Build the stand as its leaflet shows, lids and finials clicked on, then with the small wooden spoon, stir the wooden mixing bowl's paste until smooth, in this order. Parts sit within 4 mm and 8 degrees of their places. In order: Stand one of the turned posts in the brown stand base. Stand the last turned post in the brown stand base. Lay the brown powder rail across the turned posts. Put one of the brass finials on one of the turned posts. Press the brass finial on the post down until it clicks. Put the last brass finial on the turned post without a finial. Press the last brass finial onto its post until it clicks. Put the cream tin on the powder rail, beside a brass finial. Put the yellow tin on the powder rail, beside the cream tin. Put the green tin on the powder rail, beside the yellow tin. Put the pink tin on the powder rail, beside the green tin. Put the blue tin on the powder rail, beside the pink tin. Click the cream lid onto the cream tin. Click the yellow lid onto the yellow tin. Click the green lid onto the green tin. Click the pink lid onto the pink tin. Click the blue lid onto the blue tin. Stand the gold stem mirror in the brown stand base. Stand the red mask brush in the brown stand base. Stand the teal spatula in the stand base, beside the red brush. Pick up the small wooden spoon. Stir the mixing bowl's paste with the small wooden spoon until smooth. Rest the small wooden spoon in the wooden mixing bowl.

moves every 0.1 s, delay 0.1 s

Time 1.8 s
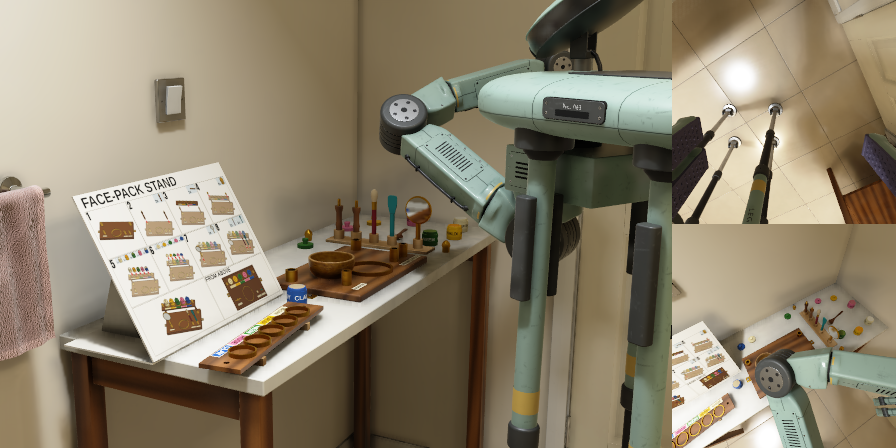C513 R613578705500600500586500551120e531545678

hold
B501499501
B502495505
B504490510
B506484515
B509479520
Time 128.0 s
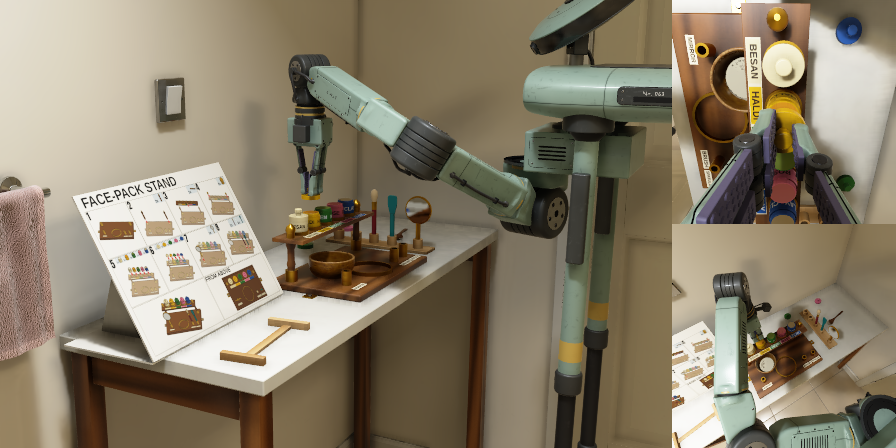C513 R484580703500600500412500548013e537551637

hold
R499509500
R499517500501500499500
R500521500e500507495
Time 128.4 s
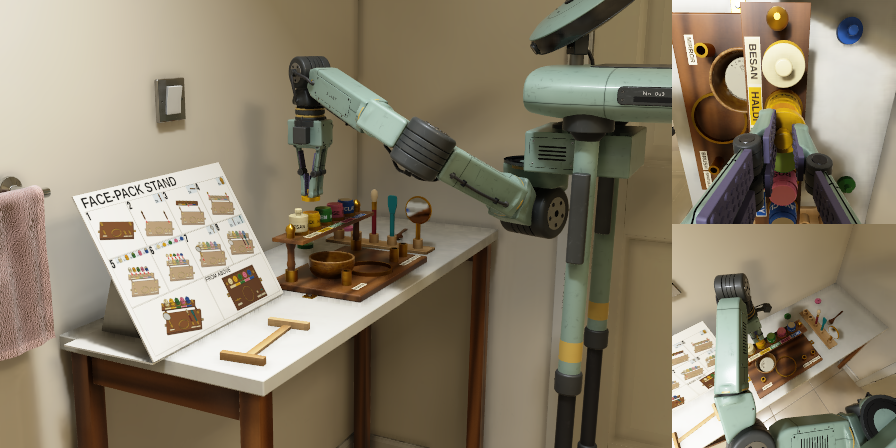C513 R484584703500600500412500548013e537553636

R500518500
R500514500
R500513500
R500511500
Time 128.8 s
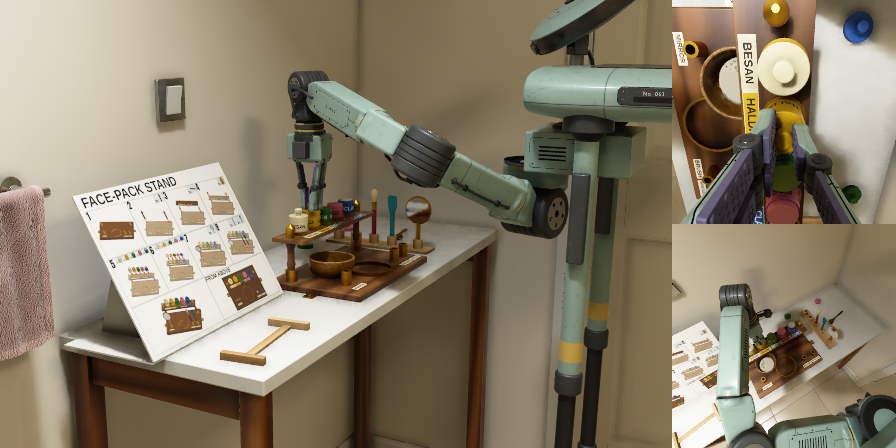C513 R484589703501600501412500547013e537555635

R500513500
R500514500
R500512500
R499508500
R499504500
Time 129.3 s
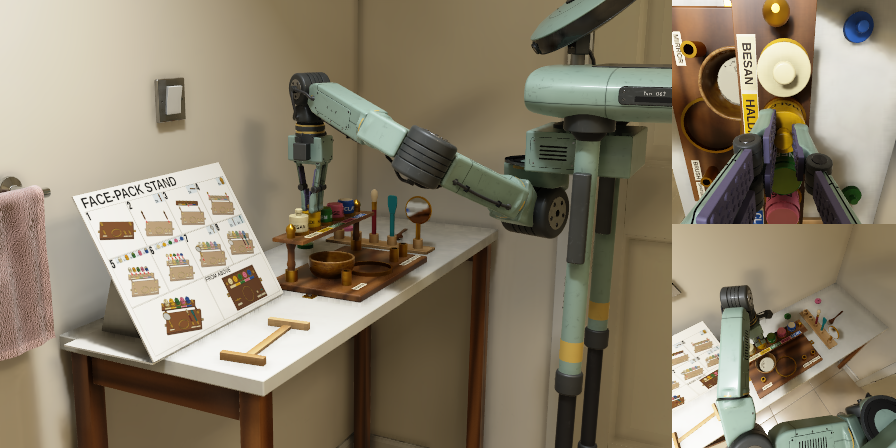C513 R484590703500600501412500547013e537555635

R500499500
R500495500
hold
hold
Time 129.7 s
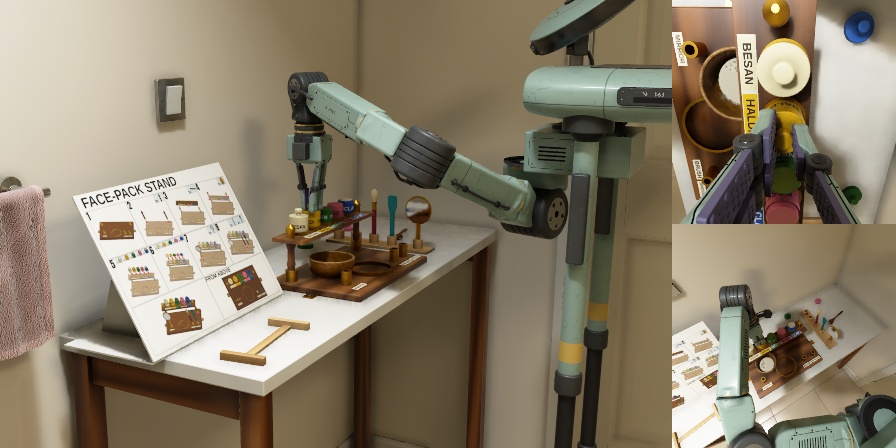C513 R484589703501600501412500547013e537554635

hold
R500502500
R500505500500500500516
hold
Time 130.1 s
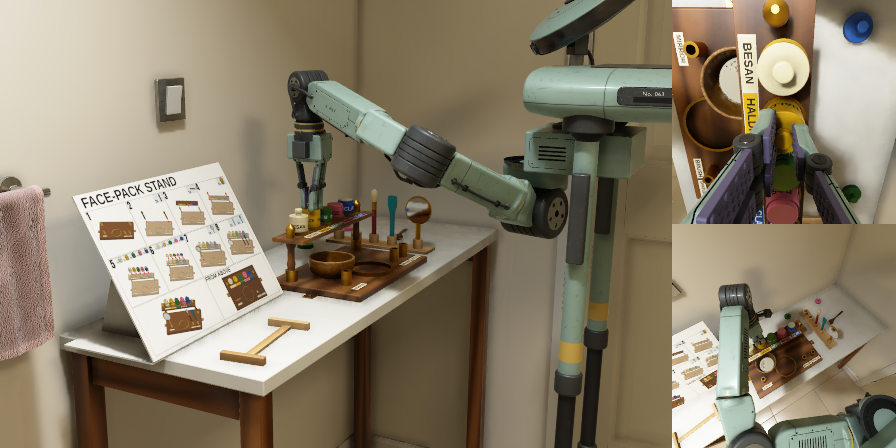C513 R484589703501600501412500547014e537555635

hold
hold
hold
hold
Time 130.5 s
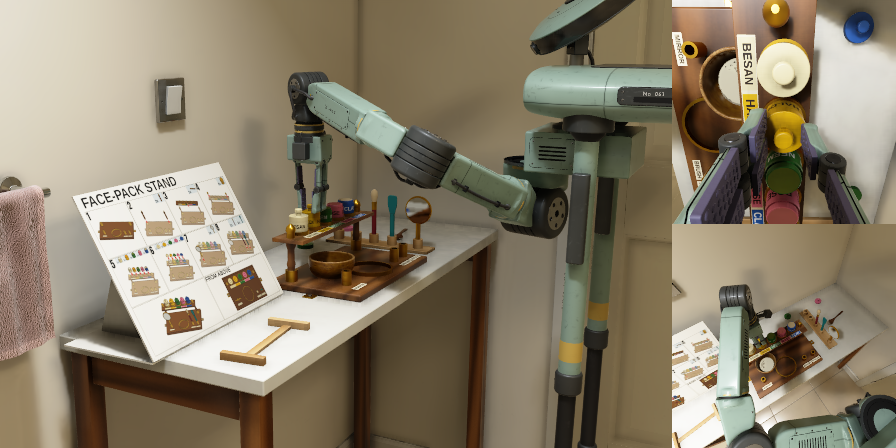C513 R484589703501600501412500547029e537555635

R500500500
R500492500
R500483503500500500505
R499478515
R498482528
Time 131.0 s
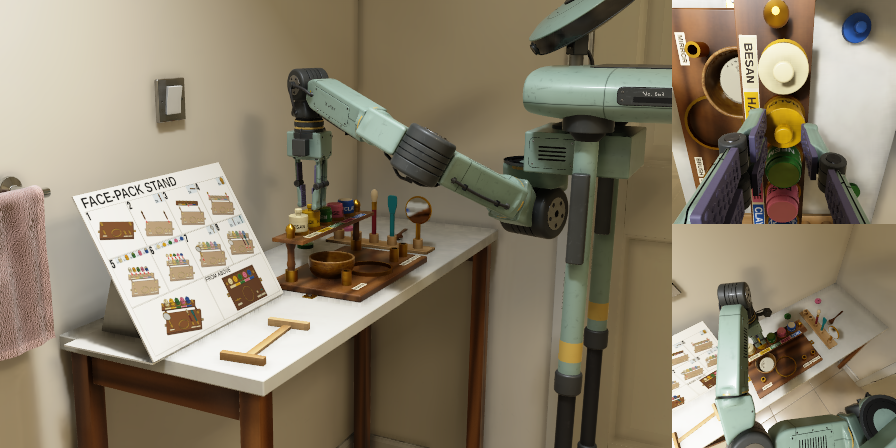C513 R484585704501600501412500547033e537552638

R496496543
R495509552
R495517555
R496517556
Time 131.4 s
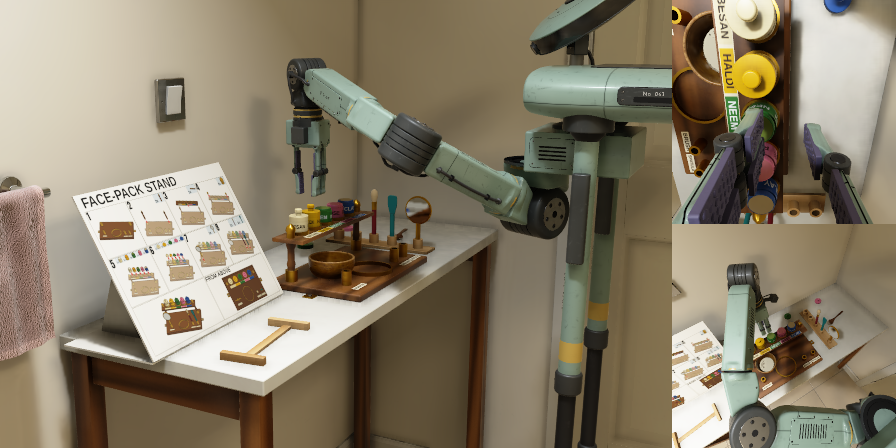C513 R482584722501600500412501547034e529551652

R496517555500500501500
R495517556
R495517556
R495518556
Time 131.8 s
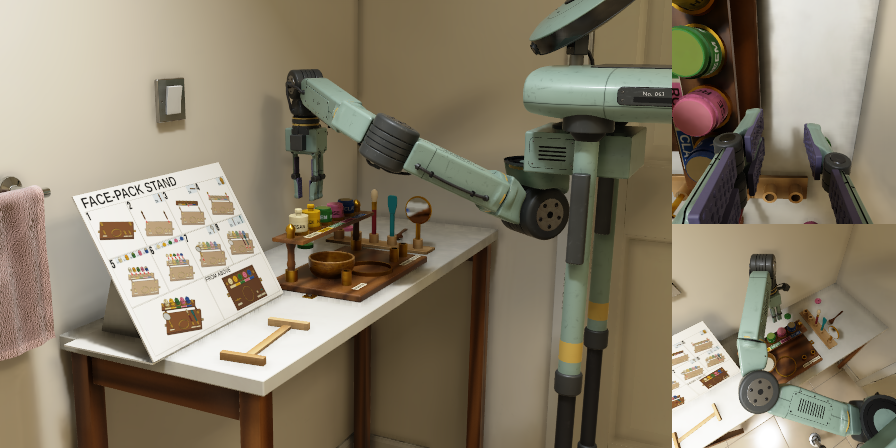C513 R481591744501600500412501547034e521553670

R496523552
R496531547
R496540535
R498544522
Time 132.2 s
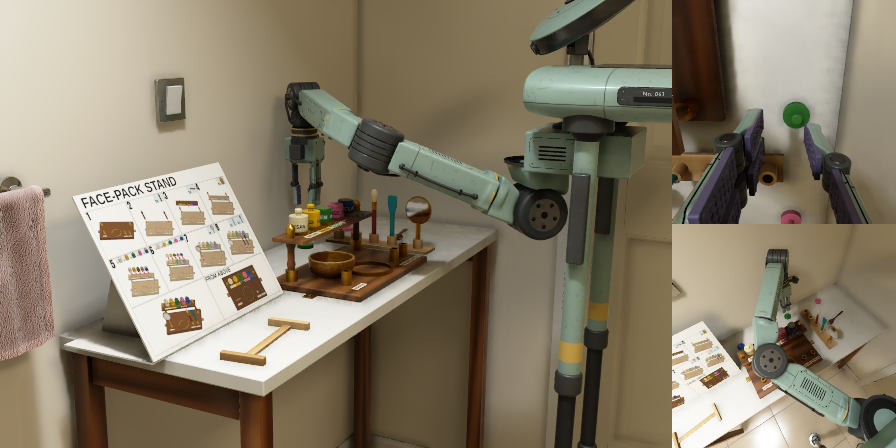C513 R479602765501600500412501548034e517559686

R499539510
R499527503
R499513500
R500505499
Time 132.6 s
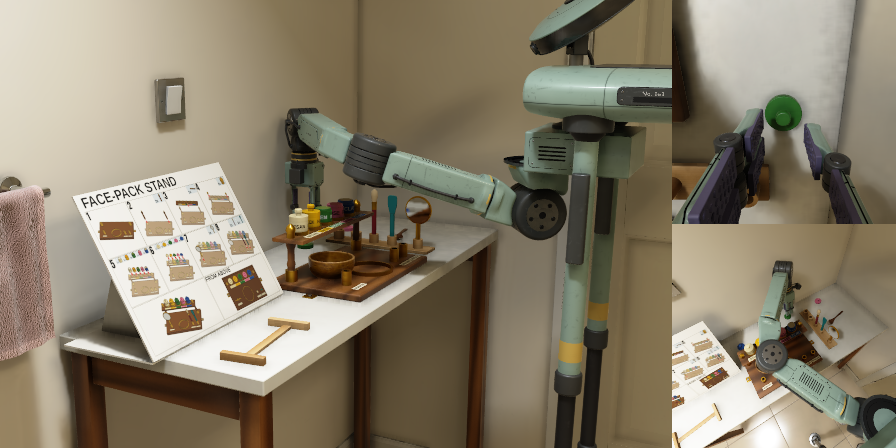C513 R479615769501600500412500548034e515564687

hold
hold
R500509500
R500517499500500501500
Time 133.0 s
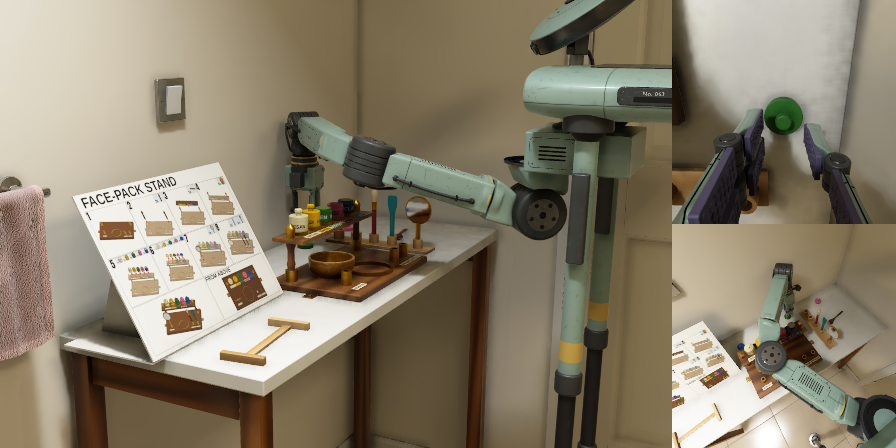C513 R479616769500600500412500548034e515565686

R500522499
R500518500
R501511500
R500505500
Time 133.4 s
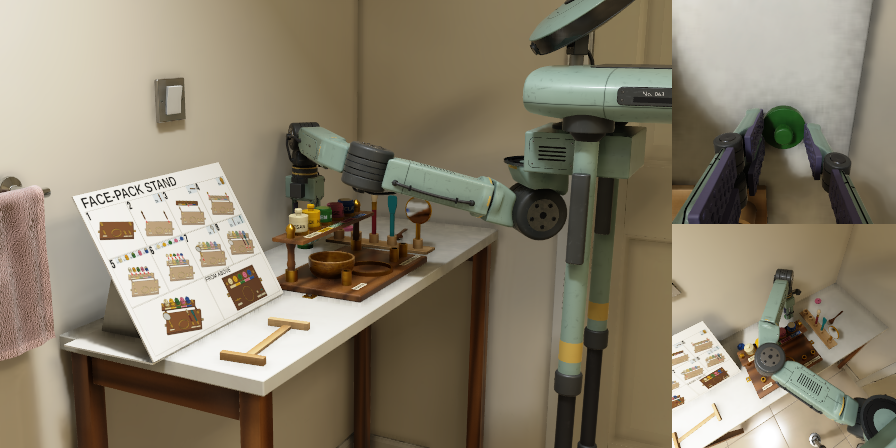C513 R479624769500600500412499547034e514568685

hold
R500501500500500500490
R500501500500500500474
hold
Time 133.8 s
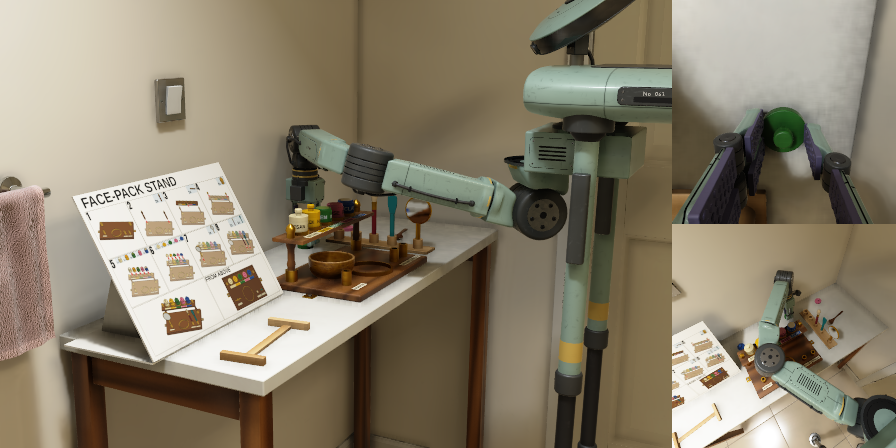C513 R479624768500600500412499548033e514568685

hold
hold
hold
hold
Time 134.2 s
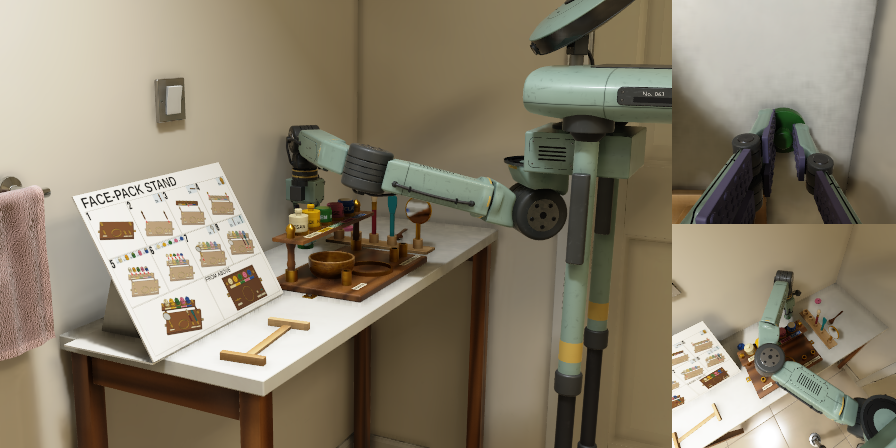C513 R479624768500600500412500548014e514568685

hold
hold
hold
R500499500
R500491500
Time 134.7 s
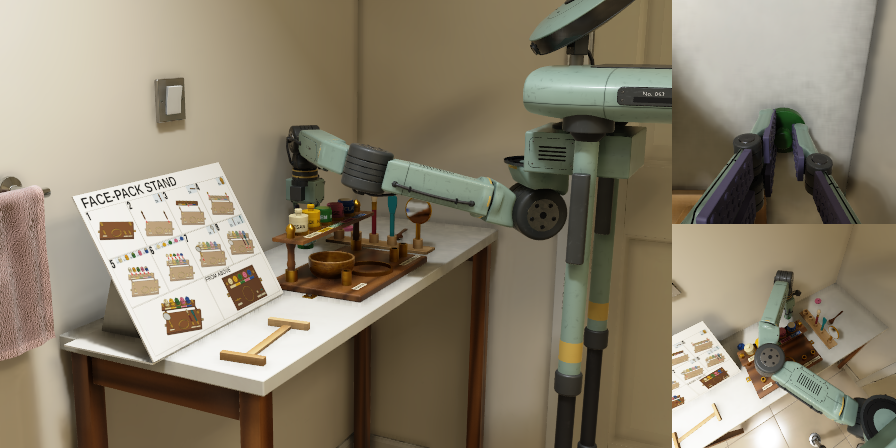C513 R479624768499600500412499548013e514568685

R500479500
R500462500
R501450499
R502445491
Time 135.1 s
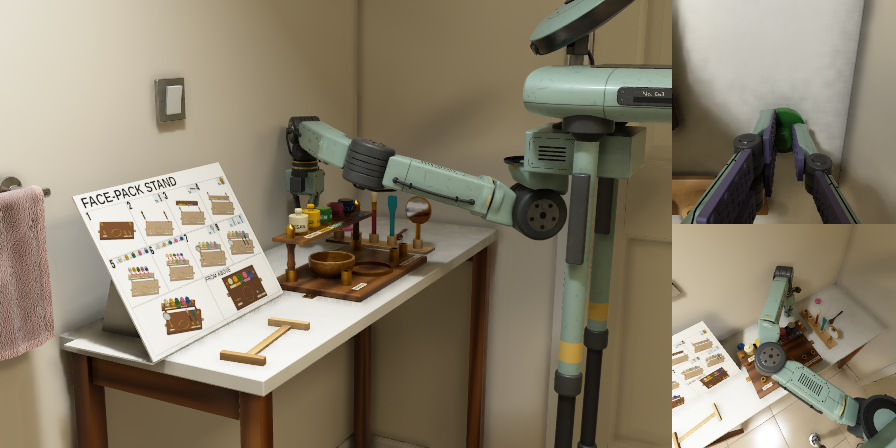C513 R479613768499600501412499548013e516562686

R505448481
R507457465
R510468454
R511478446499500499500
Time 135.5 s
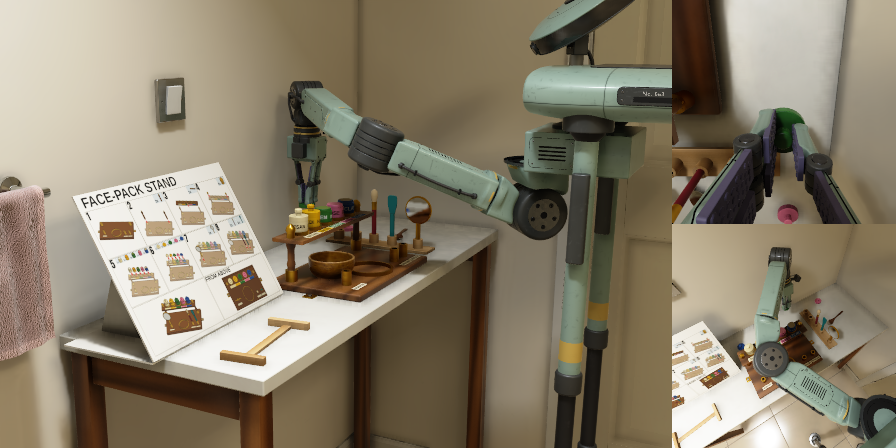C513 R481594759499600501412499548013e520553676

R512483444
R512485444
R512485443
R512485445
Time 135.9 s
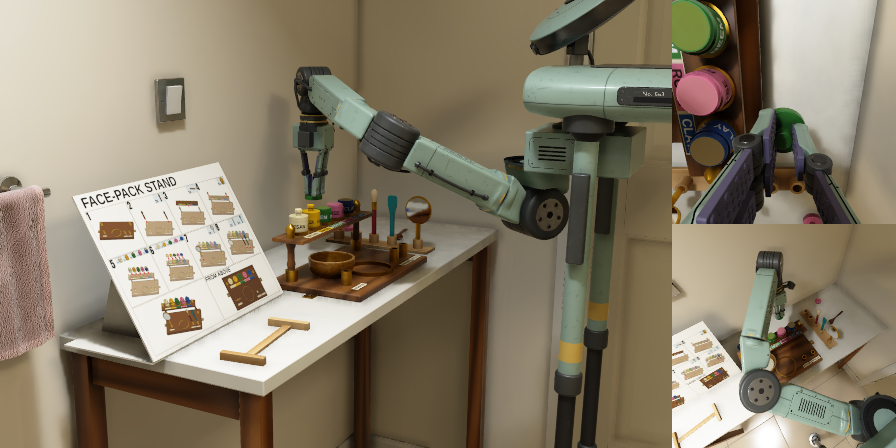C513 R486586736499600500412499548013e527550656

R511486448
R509490460e519496471
R506494473
R503497486
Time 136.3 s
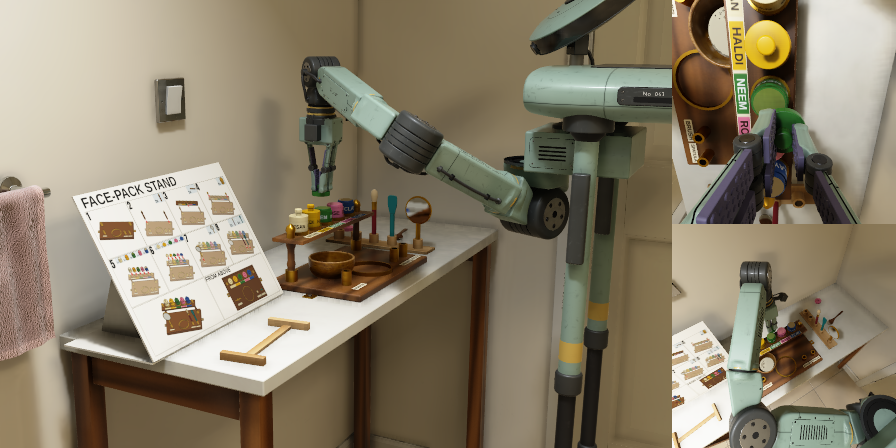C513 R490581717499600500412499548013e535549643

hold
hold
hold
R500508500
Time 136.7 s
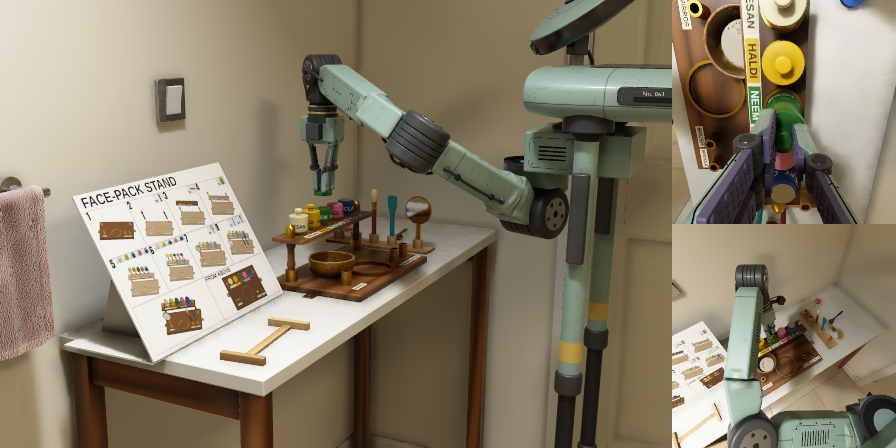C513 R490581715500600500412500548013e535549642

R499516500501500499500
R499520500
R500517500
R500515500
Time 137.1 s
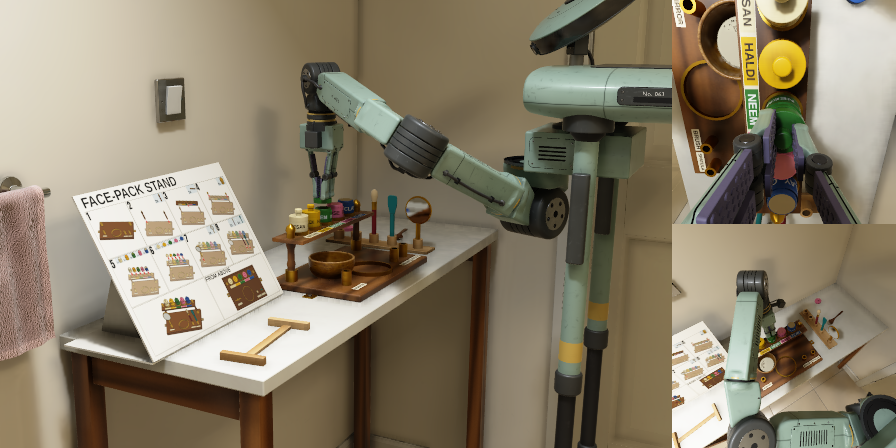C513 R490587715501600501412500548013e534552641

R500513499
R500512499
R500513500
R499513500
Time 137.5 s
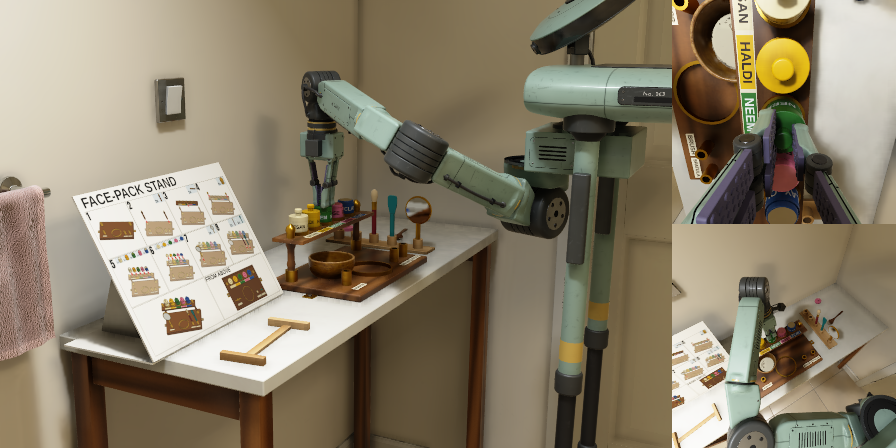C513 R491590715500600501412500548013e534553640

hold
R499508500
R499504500
R500499500
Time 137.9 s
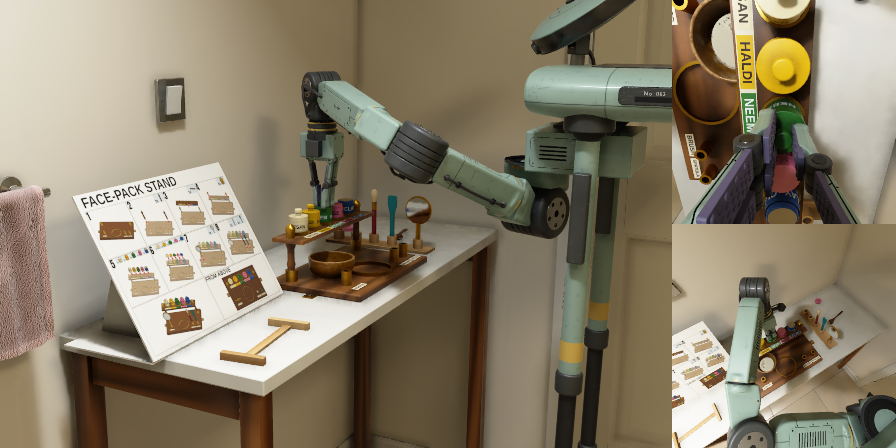C513 R490590715500600501412500548013e534553640

R500496500
R500495500
hold
hold
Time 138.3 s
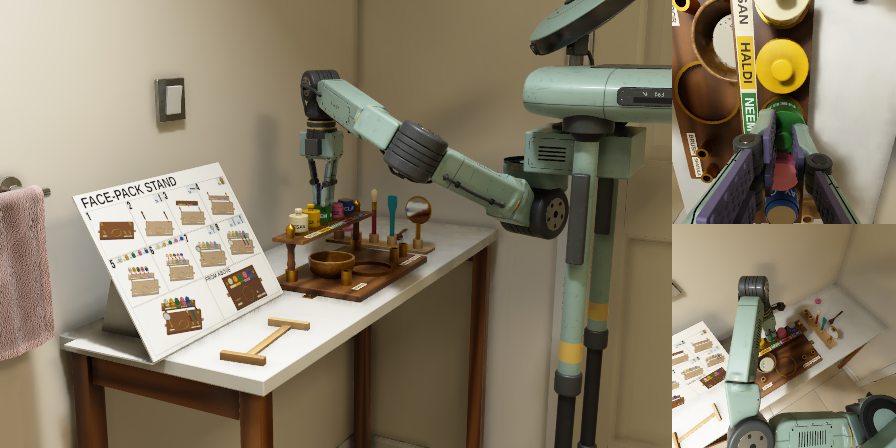C513 R490588715501600501412500548013e534553640

hold
R500502500
R500505500500500500516
R500505500
hold
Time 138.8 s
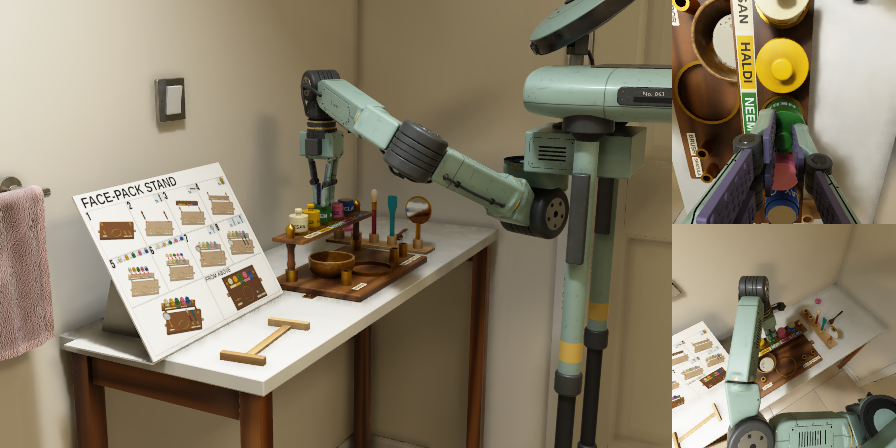C513 R490589715501600501412500548016e534553640

hold
hold
hold
R500500500
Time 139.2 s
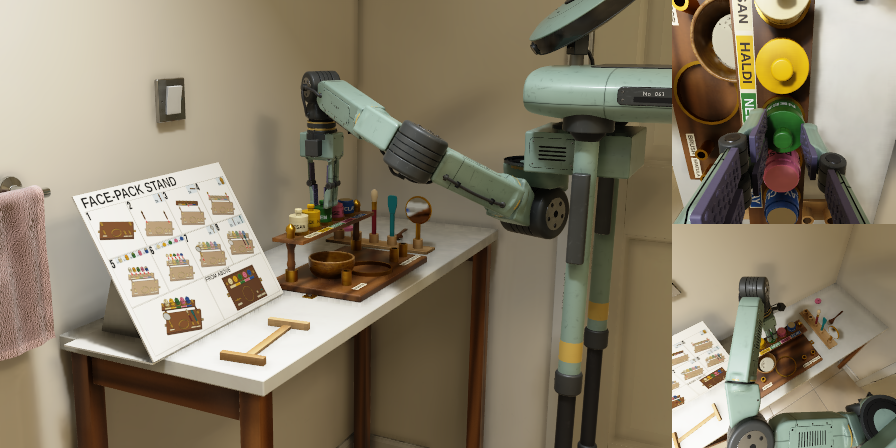C513 R490589715501600501412500548029e534553640

R500492500
R500482501500500500505
R501470508
R503467519
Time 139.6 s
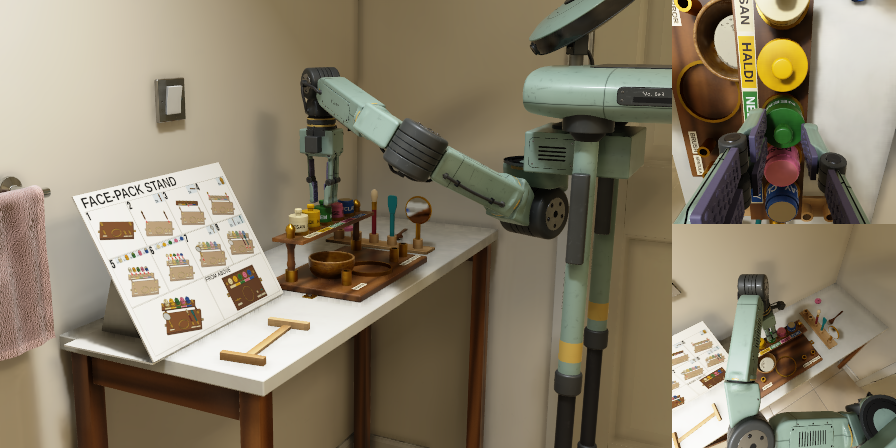C513 R490585715501600501412500548030e534550642

R506483534
R507504547
R508517554
R508519556
